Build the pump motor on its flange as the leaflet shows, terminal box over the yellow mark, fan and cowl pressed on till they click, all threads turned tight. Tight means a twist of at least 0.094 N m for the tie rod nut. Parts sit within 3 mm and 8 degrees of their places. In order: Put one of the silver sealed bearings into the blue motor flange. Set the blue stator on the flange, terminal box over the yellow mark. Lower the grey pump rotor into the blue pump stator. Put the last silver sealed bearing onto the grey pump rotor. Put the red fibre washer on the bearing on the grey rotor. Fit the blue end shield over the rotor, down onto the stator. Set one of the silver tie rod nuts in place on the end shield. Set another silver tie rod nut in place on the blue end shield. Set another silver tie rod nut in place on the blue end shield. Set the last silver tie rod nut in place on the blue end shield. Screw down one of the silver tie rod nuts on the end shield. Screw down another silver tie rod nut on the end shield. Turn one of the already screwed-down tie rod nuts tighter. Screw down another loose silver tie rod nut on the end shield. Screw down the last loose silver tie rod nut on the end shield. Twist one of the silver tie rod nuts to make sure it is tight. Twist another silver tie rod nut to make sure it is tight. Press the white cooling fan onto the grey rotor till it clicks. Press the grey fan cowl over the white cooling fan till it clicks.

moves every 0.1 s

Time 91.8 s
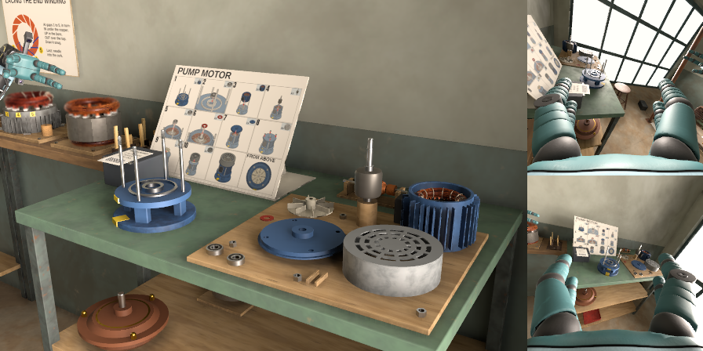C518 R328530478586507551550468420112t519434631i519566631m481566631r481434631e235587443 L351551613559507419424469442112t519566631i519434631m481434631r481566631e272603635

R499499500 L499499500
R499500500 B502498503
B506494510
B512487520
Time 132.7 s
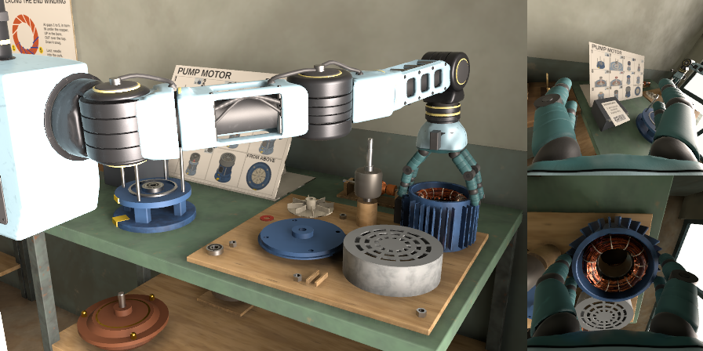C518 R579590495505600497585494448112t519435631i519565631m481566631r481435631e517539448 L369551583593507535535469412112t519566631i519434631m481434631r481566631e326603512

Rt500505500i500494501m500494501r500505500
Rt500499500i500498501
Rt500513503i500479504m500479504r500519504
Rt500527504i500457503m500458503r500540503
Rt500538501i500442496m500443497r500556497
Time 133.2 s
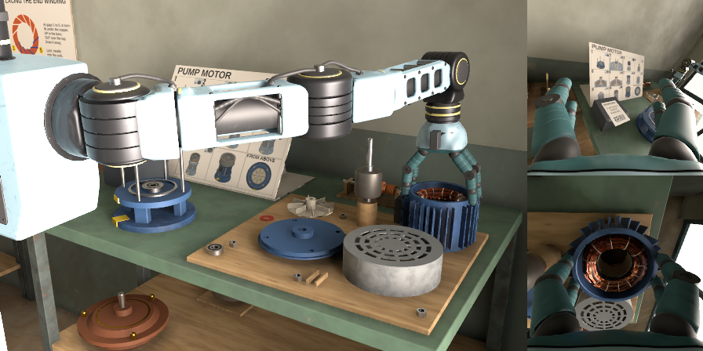C518 R579590495505600497585494448104t519441632i519561631m481561631r481441632e517539448 L369551583593507535535469412112t519566631i519434631m481434631r481566631e326603512

Ri500442496m500443497
Rm500443496
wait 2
R500497499
R500493499
R500488499
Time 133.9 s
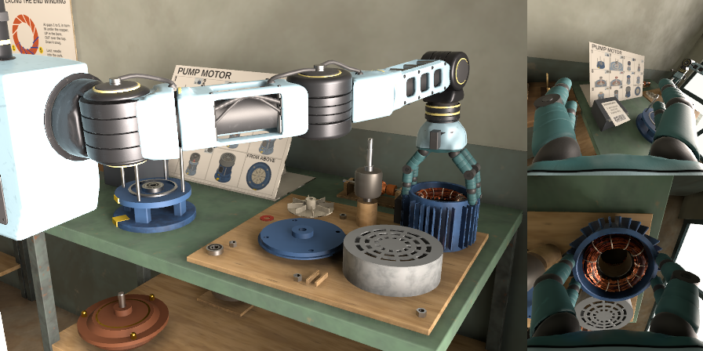C518 R579590495505600497585494448103t519442632i519561631m481561631r481441632e517539448 L369551583593507535535469412112t519566631i519434631m481434631r481566631e326603512

R499481499
R497473498501498500500
R493465496501494500500
R488459492501491500500
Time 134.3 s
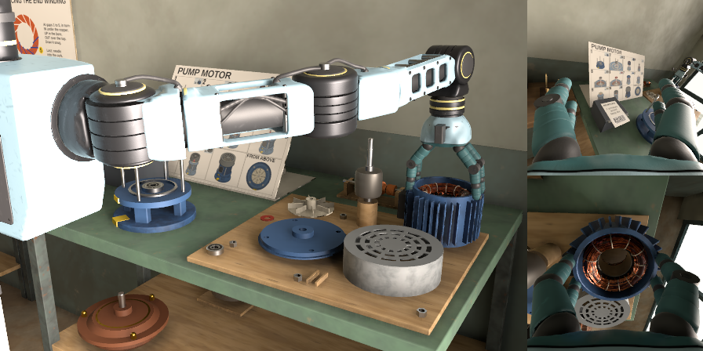C518 R580586495504600497586495450103t519442632i519561631m481561631r481442632e517537447 L371551583593508535536469412112t519566631i519434631m481434631r481566631e326603512

R486457488501490500500
R482448485500490500500
R479448483500489500500
R474450482500489500500
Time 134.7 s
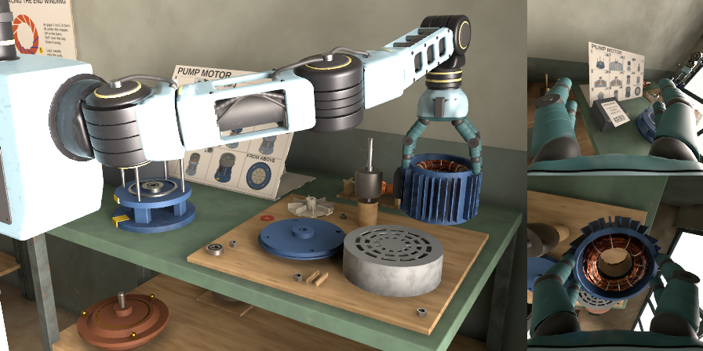C518 R576573491505600498592494461103t519442632i519561631m481561631r481442632e518532439 L370551583593507535535469412112t519566631i519434631m481434631r481566631e326603512

R469456483500489500500
R465459485500489500500
R462462488500489501500
R459465492500490501500
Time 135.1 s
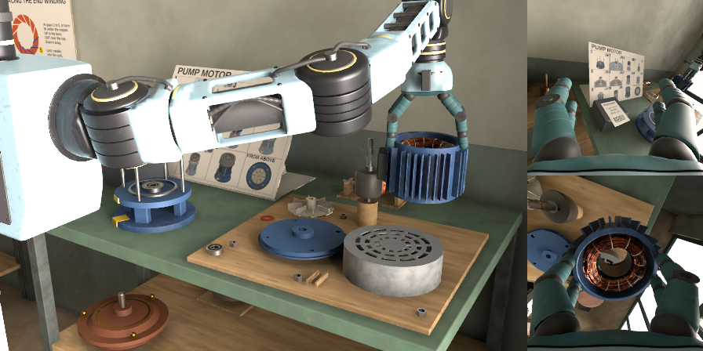C518 R567563486506600498596494473103t519442632i519561631m481561631r481442632e518531427 L370551583593507535535469412112t519566631i519434631m481434631r481566631e326603512

R457468495500490501500
R455471499501490501500
R454473502501491501500
R454476505500491501500
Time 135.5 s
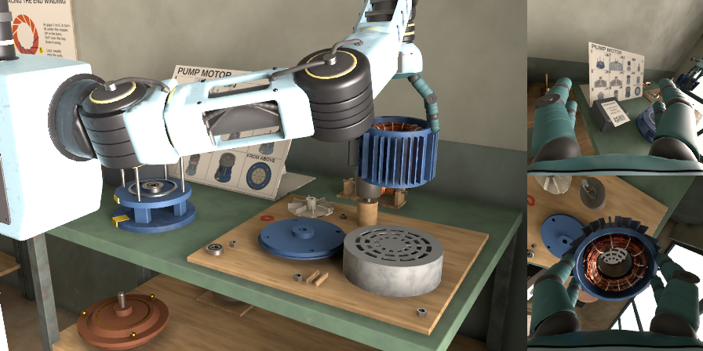C518 R552554485506600499599494486103t519442632i519561631m481561631r481442632e518531422 L370551583593507535535469412112t519566631i519434631m481434631r481566631e326603512

R454477507500492501500
R453479510500492501500
R453480511500492501500
R453482513500492501500
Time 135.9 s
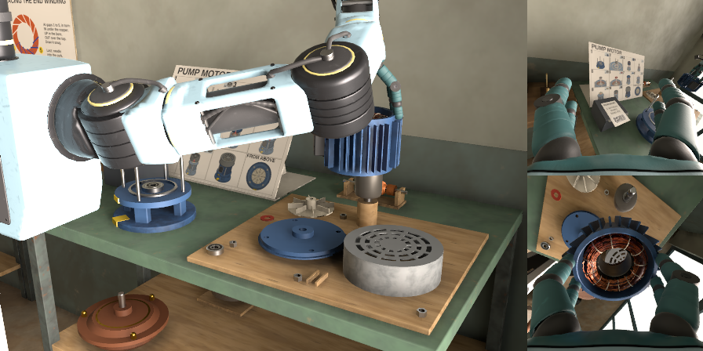C518 R537550488506600500600494496103t519442632i519561631m481561631r481442632e517528421 L370551583593507535535469412112t519566631i519434631m481434631r481566631e326603512

R454483514500493501500
R454484515501493501500
R454484516501493500500
R454485517501493500500e498487515
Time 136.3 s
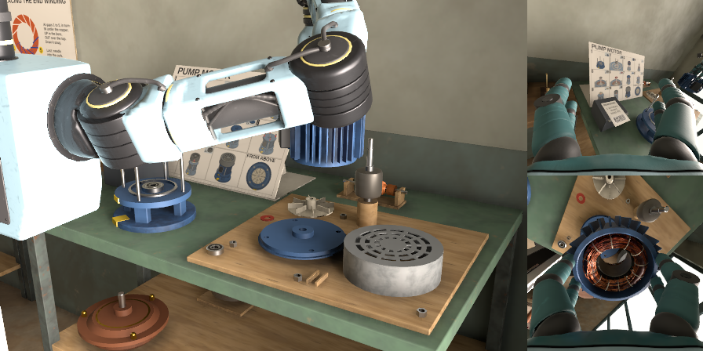C518 R522548493506600500600494504103t519442632i519561631m481561631r481442632e517526424 L370551583593507535535469412112t519566631i519434631m481434631r481566631e326603512

R455485517500493501500e497484517
R455486518500494501500e496483518
R455487518500494501500e495481519
R455487519500494500500e494481520
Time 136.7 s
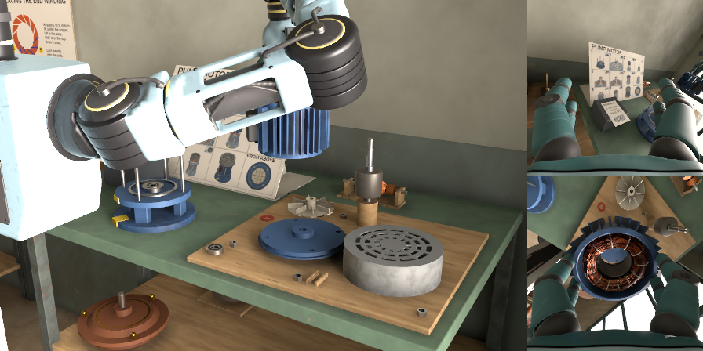C518 R507546499506600501599494512103t519442632i519561631m481561631r481442632e516521429 L370551583593507535536469412112t519566631i519434631m481434631r481566631e326603512

R456487519500494500500e493481522
R456487519500494501500e493485525
R456488519501494501500e492486526
R456488519501494501500e491487528
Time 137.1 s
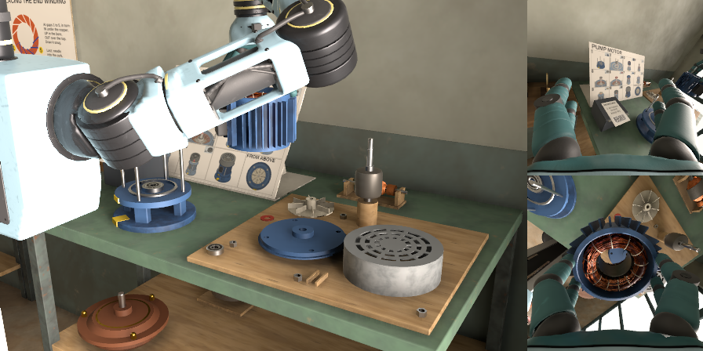C518 R493545506506600501598494519103t519442632i519561631m481561631r481442632e514516438 L370551583593507535536469412112t519566631i519434631m481434631r481566631e326603512

R456489519501493500500e489487529
R457489519500493500500e487486530
R457489519500494501500e486487530
R457488519500494501500e484487530
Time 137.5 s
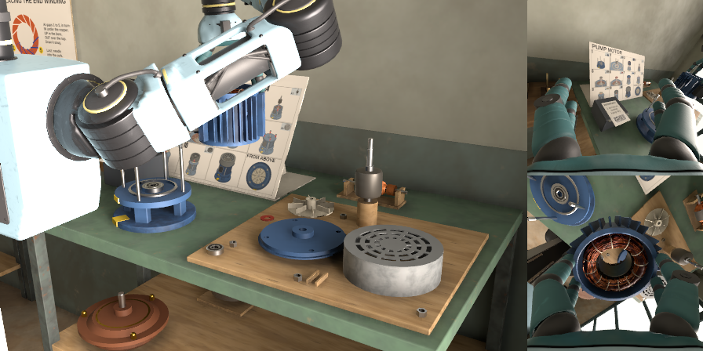C518 R479544513506600501596494527103t519442632i519561631m481561631r481442632e510511448 L370551583593507535536469412112t519566631i519434631m481434631r481566631e326603512

R457489519501494501500e482488530
R457489518501493500500e481489530
R457489518501493500500e479490530
R458489518501493500500e478491529
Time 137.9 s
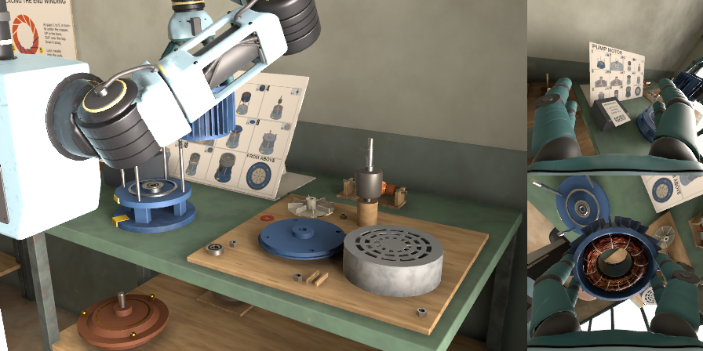C518 R464543520506600502594494535103t519442632i519561631m481561631r481442632e503508458 L370551583593507535536468412112t519566631i519434631m481434631r481566631e326603512

R459489517500493501500e476491528
R462489516500493501500e476492525
R464489514501493501500e476493523
R466489513501493501500e477494520
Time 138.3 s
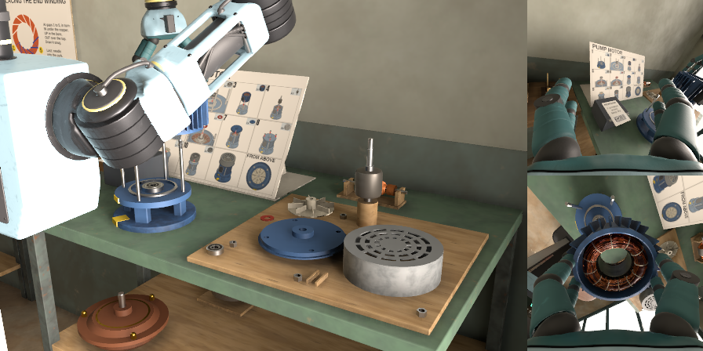C518 R451542526506600502590494543103t519442632i519561631m481561631r481442632e495505468 L369551583593507535535468412112t519566631i519434631m481434631r481566631e326603512

R468489511501493500500e477495519
R471489510501493500500e479496517
R475490508501493500500e481497514
R481494505e486499510
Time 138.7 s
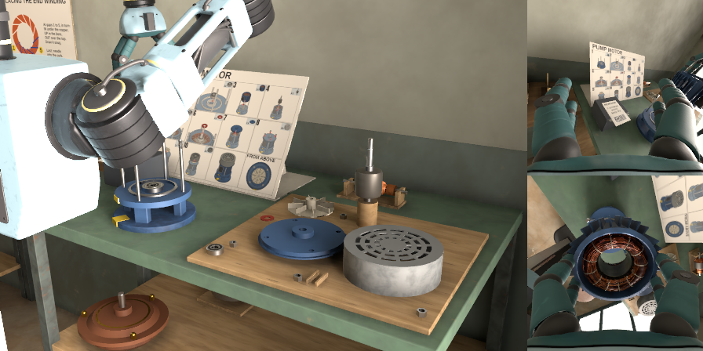C518 R440541531506600503586494550103t519442632i519561631m481561631r481442632e488504474 L369551583593507535535468412112t519566631i519434631m481434631r481566631e326603512

R487498502e491500507
R493498500e495500504
R497495499500500501500e498500501
Re498499500
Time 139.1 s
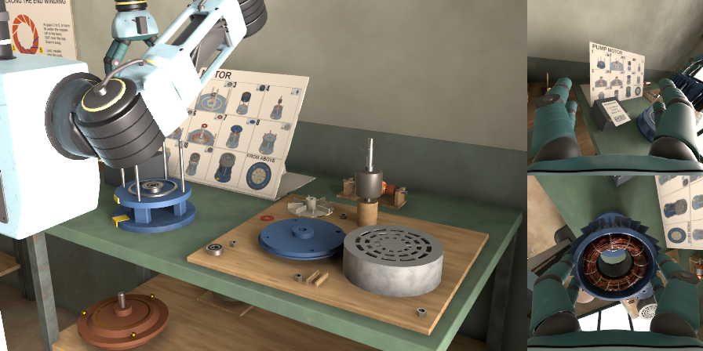C518 R437543532505600503585494552103t519442632i519561631m481561631r481442632e486504476 L369551583593507535535468412112t519566631i519434631m481434631r481566631e326603512

hold
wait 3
R500492496
R501492495
hold
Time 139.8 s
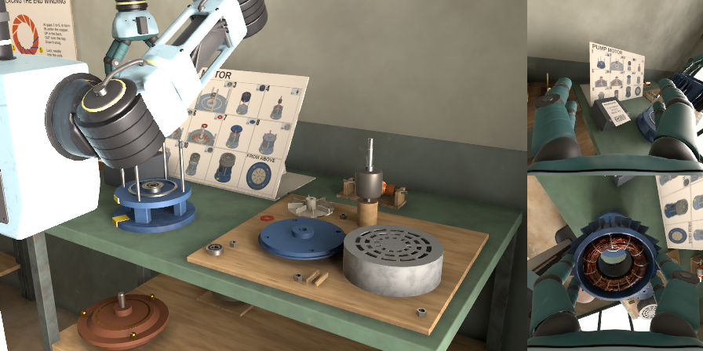C518 R437543532505600503585494552103t519442632i519561631m481561631r481442632e486505476 L369551583593507535535468412112t519566631i519434631m481434631r481566631e326603512

hold
R499491496
hold
hold
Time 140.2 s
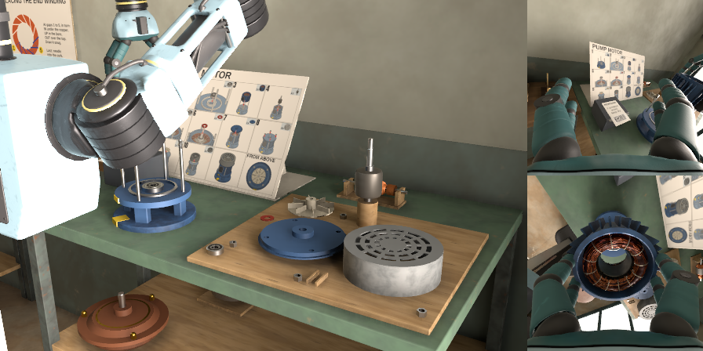C518 R437543532505600503585494552103t519442632i519561631m481561631r481442632e486505476 L369551583593507535535468412112t519566631i519434631m481434631r481566631e326603512

R501496498
R503500499
R503503499e502502500
R503502499e502501500
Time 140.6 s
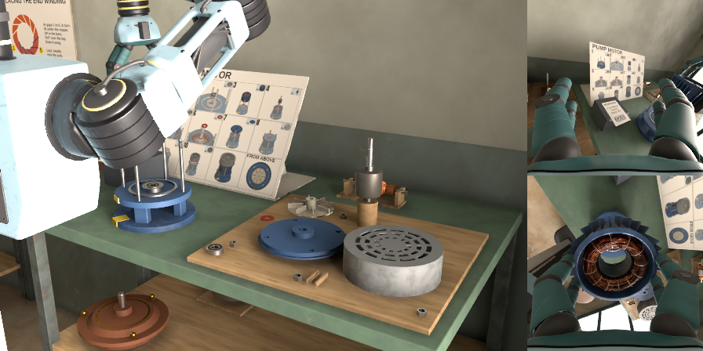C518 R438546532505600503585494552103t519442632i519561631m481561631r481442632e487505476 L369551583593507535535468412112t519566631i519434631m481434631r481566631e326603512

R501498498e500500500
hold
hold
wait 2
R500492497
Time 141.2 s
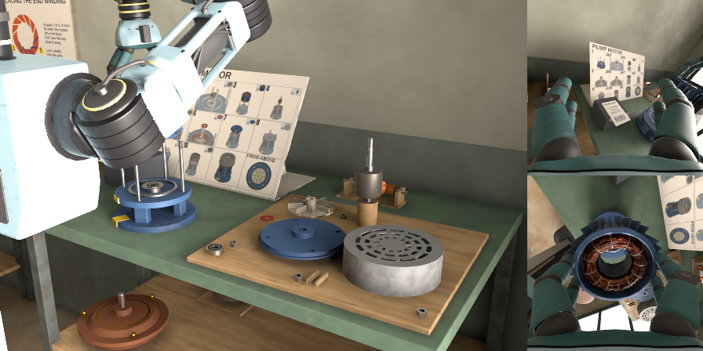C518 R438547532505600503585494552103t519442632i519561631m481561631r481442632e488506476 L369551583593507535535468412112t519566631i519434631m481434631r481566631e326603512

R500494497
R500496497
R500498497
R500498497
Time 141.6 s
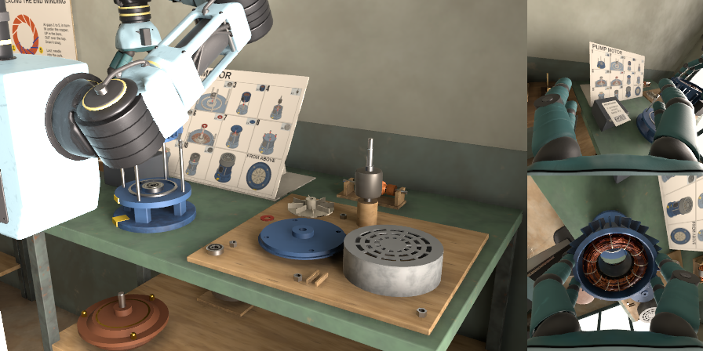C518 R438548532505600503585494552103t519442632i519561631m481561631r481442632e488506476 L369551583593507535535468412112t519566631i519434631m481434631r481566631e326603512

R499498497
R499497497
R499498497
R500497497
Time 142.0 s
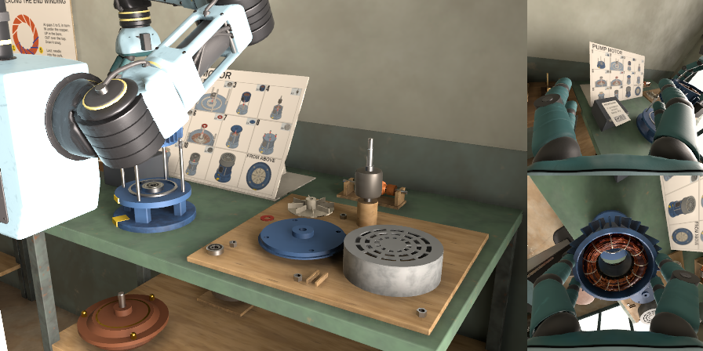C518 R438551532505600503585494552103t519442632i519561631m481561631r481442632e488507476 L369551583593507535535468412112t519566631i519434631m481434631r481566631e326603512

R500496497
hold
hold
hold
R499500497
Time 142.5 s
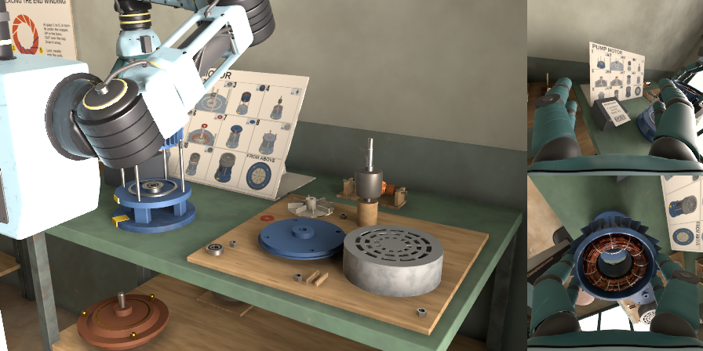C518 R438551532505600503585494552103t519442632i519561631m481561631r481442632e489508476 L369551583593507535535468412112t519566631i519434631m481434631r481566631e326603512

R499510498
R500522498e504509503
R500529497e505511503
R500530497e505512503
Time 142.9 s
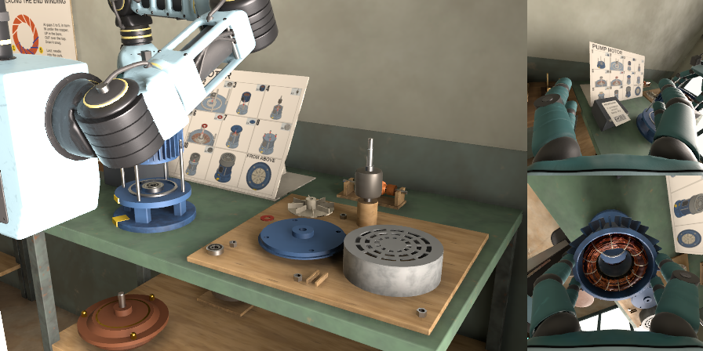C518 R438560532505600503585494552103t519442632i519561631m481561631r481442632e490511477 L369551583593507535535468412112t519566631i519434631m481434631r481566631e326603512

R500529496e504511504
R500522497e503509503
R500515497e502507503
R499505497e500504502
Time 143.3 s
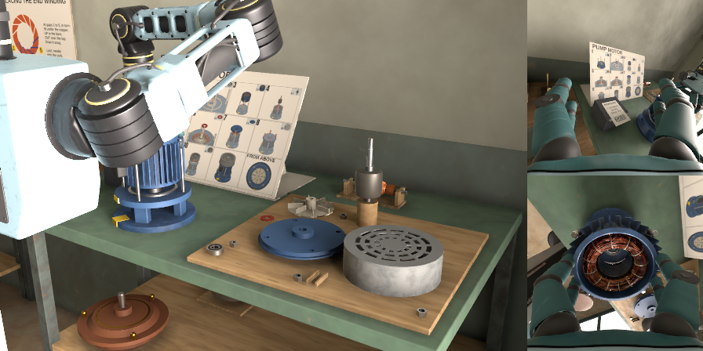C518 R438572532505600503585494552103t519442632i519561631m481561631r481442632e492515478 L369551583593507535535468412112t519566631i519434631m481434631r481566631e326603512

Re499500501
hold
hold
hold
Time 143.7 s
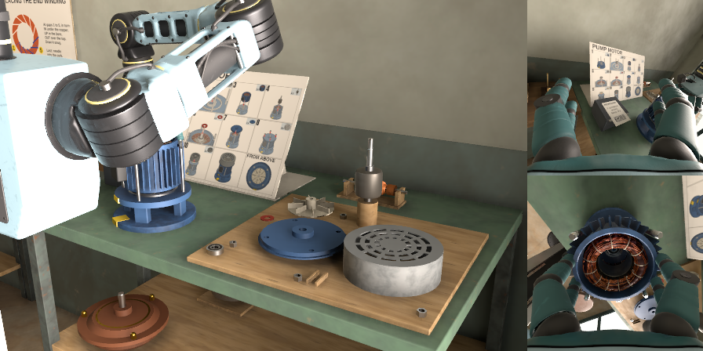C518 R438573532505600503585494552103t519442632i519561631m481561631r481442632e492516479 L369551583593507535535468412112t519566631i519434631m481434631r481566631e326603512

R500498498
R499504499
R499508499500501499500
R499506498
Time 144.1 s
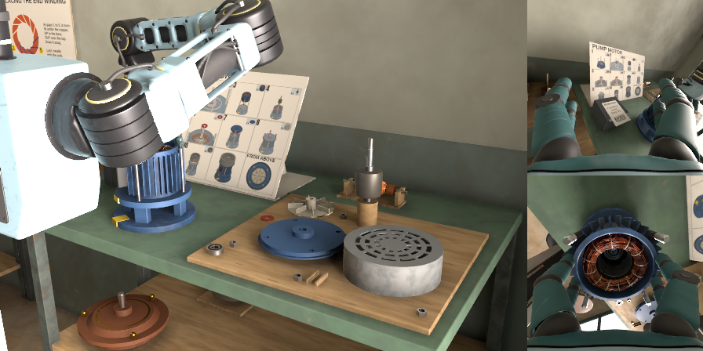C518 R438577533505600503586494551103t519442632i519561631m481561631r481442632e492517479 L369551583593507535535468412112t519566631i519434631m481434631r481566631e326603512

hold
hold
R500500497500500500500
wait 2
R500492498
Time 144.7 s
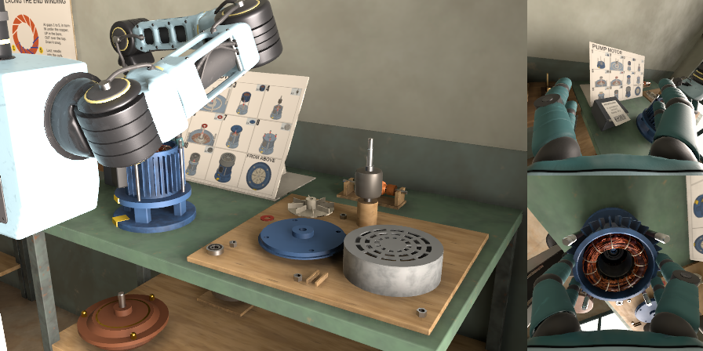C518 R438577532505600503586494551103t519442632i519561631m481561631r481442632e492517480 L369551583593507535535468412112t519566631i519434631m481434631r481566631e327603512

hold
hold
hold
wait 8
R500499498t500528502i500453500m500454500r500544500
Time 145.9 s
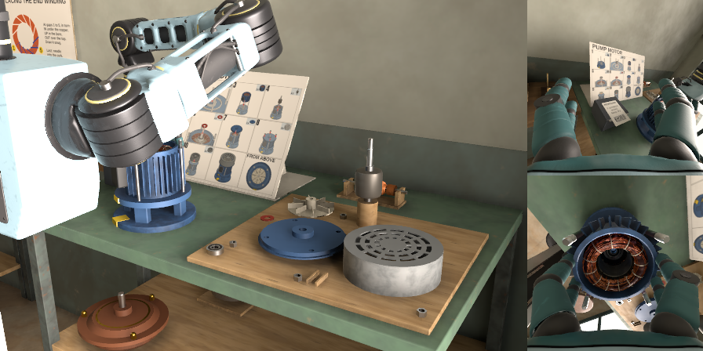C518 R438577533506600503586494551103t519442632i519561631m481561631r481442632e492517480 L369551583593507535535468412112t519566631i519434631m481434631r481566631e326603512

R500502498t500511502i500482503m500483503r500517503
R500505497t500499500i500501500m500501500r500499500
R500506497t500497500i500503500m500503500r500497500
Rt500495500i500503500m500503500r500496500
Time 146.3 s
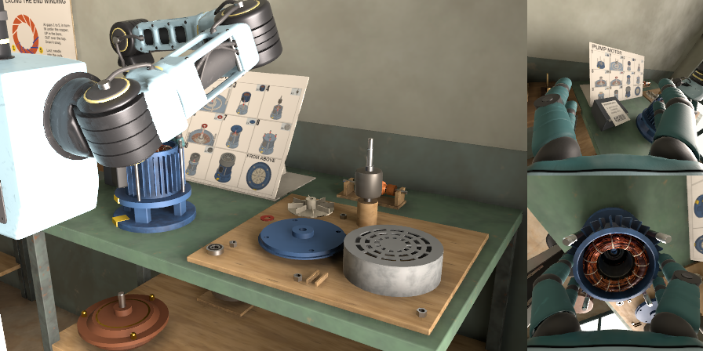C518 R438577532505600503586494551109t519439631i519565630m481565630r481439632e492517480 L369551583593507535535469412112t519566631i519434631m481434631r481566631e327603512

Ri500501501m500501501
hold
R501503499
Ri500499501m500499501
hold
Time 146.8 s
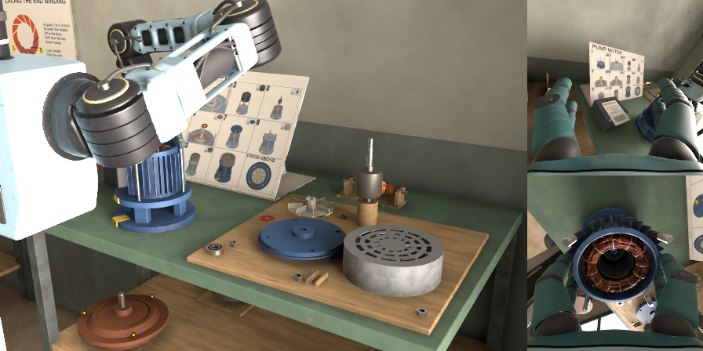C518 R438578532506600504586493551112t519436631i519567630m481566631r481436632e492517480 L369551583593507535535468412112t519566631i519434631m481434631r481566631e327603512

R501502499i500498501
R501499499
R501494498
R501487498
R500483498
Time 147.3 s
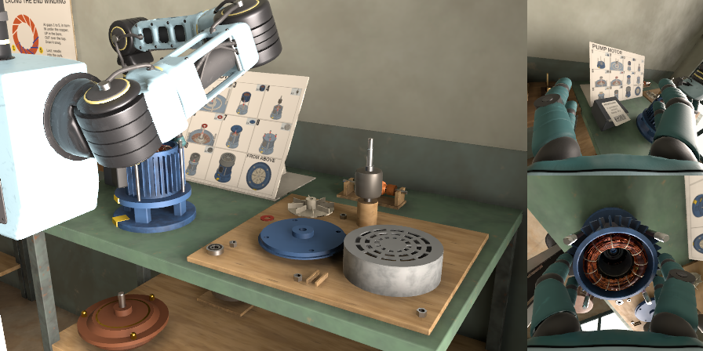C518 R438576532506600503586493551112t519436631i519566631m481566631r481436632e492517479 L369551583593507535535468412112t519566631i519434631m481434631r481566631e327603512

R500485498t500499500i500501500r500499500
Rt499499500r500498500
Rt499499500
hold
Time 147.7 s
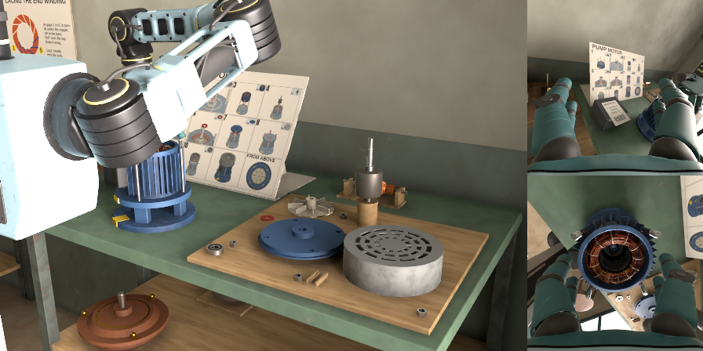C518 R438572532505600503586494551112t519435631i519567631m481566631r481435632e492516479 L369551583593507535535468412112t519566631i519434631m481434631r481566631e327603512

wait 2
Ri500499500
hold
R500500500
hold
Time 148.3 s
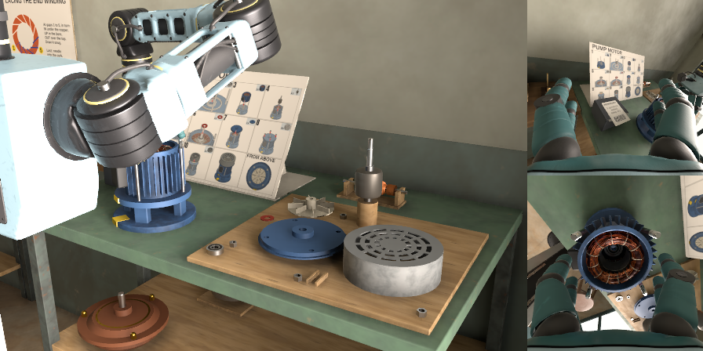C518 R438572532505600503586494551112t518434631i519566631m481566631r481434632e491516479 L369551583593507535535468412112t519566631i519434631m481434631r481566631e327603512

hold
hold
R506489497503502500500t500504500i500496500m500496500r500504500
R514480495507505499500t500512500i500488500m500488500r500512500
R531473493510508498500t500511500
